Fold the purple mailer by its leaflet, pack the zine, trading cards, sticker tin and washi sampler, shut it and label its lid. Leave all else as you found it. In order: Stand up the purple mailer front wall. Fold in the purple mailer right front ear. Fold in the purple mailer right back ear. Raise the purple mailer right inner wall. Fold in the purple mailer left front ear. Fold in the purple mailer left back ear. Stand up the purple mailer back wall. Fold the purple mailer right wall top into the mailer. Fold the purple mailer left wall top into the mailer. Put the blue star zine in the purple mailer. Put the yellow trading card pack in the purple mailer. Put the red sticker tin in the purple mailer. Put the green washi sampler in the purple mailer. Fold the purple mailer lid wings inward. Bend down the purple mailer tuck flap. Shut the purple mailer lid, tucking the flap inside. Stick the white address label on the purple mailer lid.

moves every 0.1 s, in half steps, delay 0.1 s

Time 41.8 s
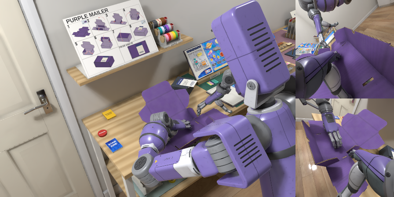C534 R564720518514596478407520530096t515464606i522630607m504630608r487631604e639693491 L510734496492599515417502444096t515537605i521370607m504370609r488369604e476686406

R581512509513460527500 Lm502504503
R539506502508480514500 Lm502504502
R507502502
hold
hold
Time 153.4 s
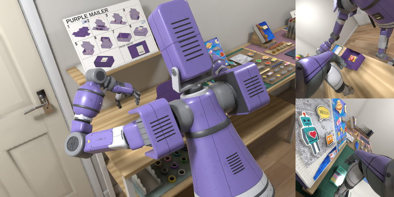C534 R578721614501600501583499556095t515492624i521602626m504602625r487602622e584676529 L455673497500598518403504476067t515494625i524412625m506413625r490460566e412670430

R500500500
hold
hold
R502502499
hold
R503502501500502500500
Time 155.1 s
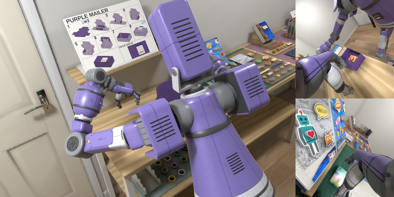C534 R579721615501600501583498555096t515488623i524605624m506606625r490540575e584676529 L455673496500598518403504476067t515494625i524412625m506413625r490460566e412670430

Rr500500495
R503508501t500504501i500495501m500495500
R507520502500502500500r500501498
R507530502t500504501i500496500m500495500
R503530501500502500500t500504501i500504499m500499500
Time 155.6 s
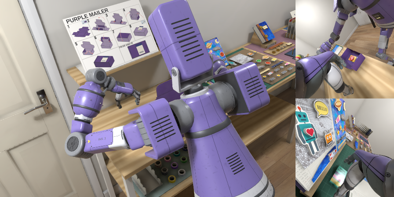C534 R579723615501600501584498555095t515491624i524598627m506603625r490540566e583676529 L455673496500598518403504476067t515494625i524412625m506413625r490460566e412670430

R500526500t500510502i500503499m500497500r500500498
R500518500t500502500i500502498m500498500r499500500
R500514500t500504501i500501500m500497501r500500499
Rt500496499i500501499m500499500r500500501
Rm500501500
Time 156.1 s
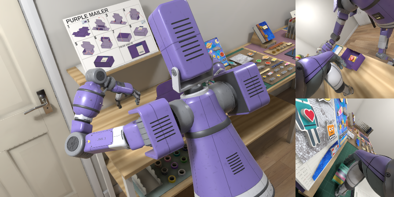C534 R580729615501600501584498554087t515497625i524600626m506599625r490540565e581677529 L455673496500598518403504476067t515494625i524412625m506413625r490460566e412670430

Rm500501499
Ri500502499m500501500
Ri500502499
Rt500503500i501506498m500497500
Rt500505500i501504498m500495500
Ri501505498m500495500
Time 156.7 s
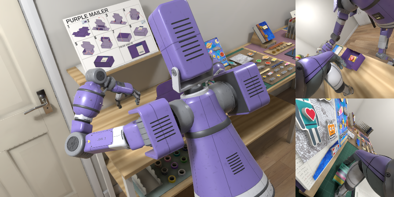C534 R579729615501600501584498554087t515495624i523595627m506599625r490540566e581677529 L455673496500598518403504476067t515494625i524412625m506413625r490460566e412670430

Rt500504500i500504498m500495500
Rt500504500i500504498m500495500
Rt500504500i500504498m500495500
Rt500504500i500508498m500495500
Rt500504500m500495500
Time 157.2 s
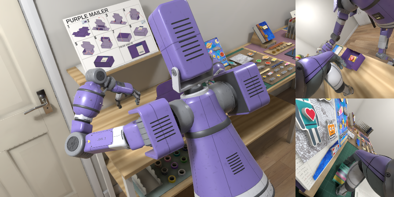C534 R579729615501600501584498554076t515502625i523595627m506591625r490540566e581677529 L455673496500598518403504476067t515494625i524412625m506413625r490460566e412670430

Rt500504500m500495500
Rt500501500m500499500
Rt500505500i500498500m500497499r500500499
Rt501513500i500494502m500494499r500500497
Rt501518499i500492502m500491499
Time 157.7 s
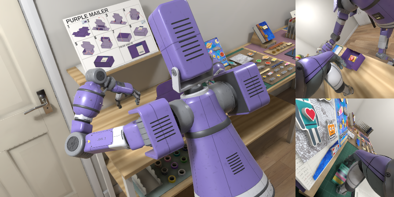C534 R580729615501600501584498554075t515505624i523602625m506587625r490540566e581677529 L455673496500598518403504476067t515494625i524412625m506413625r490460566e412670430

Rr500500497
Rt500515499i500495501m500488499r500500497
R500498500i500497500m500486498
R502492499t499514499r500500497
R502482499t499515499i500498500m500485498
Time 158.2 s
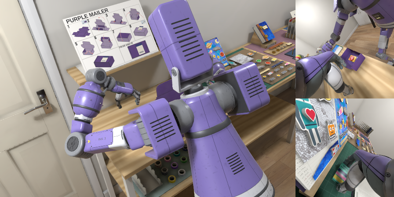C534 R579729615502600501584498554066t516509624i523593628m506589625r490540561e581677529 L455673496500598518403504476067t515494625i524412625m506413625r490460566e412670430

R500472500r500501497e512486504
R501458502e513482506
R501450502
R500468500r500501498
R500486500
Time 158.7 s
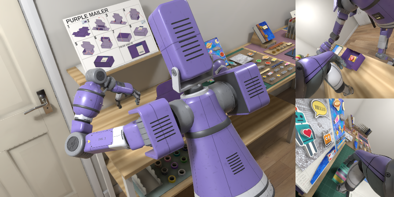C534 R580721615501600501584498554066t515509625i523592627m506588625r490541557e584675529 L455673496500598518403504476067t515494625i524412625m506413625r490460566e412670430

hold
hold
hold
B497496501
B492491503
B487484505
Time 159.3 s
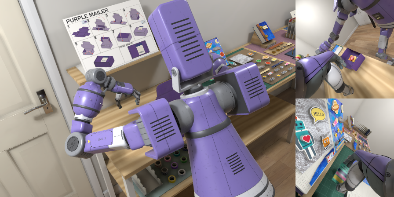C534 R580719615502600501584498554066t515509625i523592627m506588625r490542556e585674530 L455673496500598518403504476067t515494625i524412625m506413625r490460566e413670430

B482478506
B478472507
B474468509
Rt498516499r500501500 B472465510
B471464510
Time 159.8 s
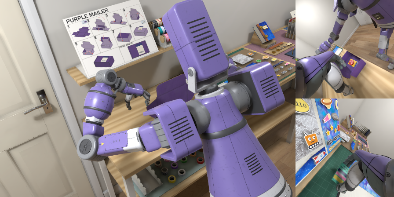C534 R590719613502600501583498556066t515509625i523592627m506588625r490542556e597674528 L468673492499598518404504473067t515494625i524412625m506413625r490460566e428670424

B471464510
B472466510
B475468509
B478473508
B482478507
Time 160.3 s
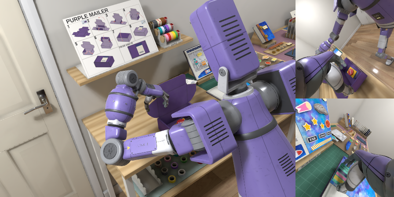C534 R607719610501600501581498559066t514509625i523592627m506588625r490543556e617674526 L490673485498598518405504470067t515494625i524412625m506412625r490460566e451670416

B487484505
B492490503
hold
Rt501516499
hold
